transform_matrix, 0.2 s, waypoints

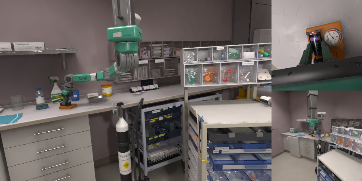R 220 642 950, -1 33 -94, 100 4 0, 24. Base. Camera -1036 -291 1280, 96 23 -18, 22 -97 -6
matrix: -0.043 0.999 -0.014 0.220 0.943 0.045 0.330 0.642 0.330 0.001 -0.944 0.950; gripper: 0.024
base: 0.000 0.000 0.000

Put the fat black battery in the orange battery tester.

gripper: 0.038
